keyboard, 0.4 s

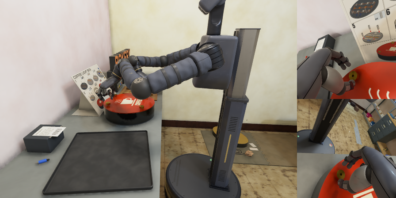R -13 379 1085, 1 100 -1, 76 -2 -65, 35, tips 15 22 125, 24 71 126, 6 72 125, -10 40 66, -21 39 60. L -245 374 948, -2 100 -1, 91 2 42, 35, tips 15 -22 124, 24 -72 125, 6 -71 125, -10 -40 66, -21 -39 60. Base. Camera 504, 0 37 93, 100 0 0

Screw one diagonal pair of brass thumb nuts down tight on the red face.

R> s1 L> a1 f3 q1
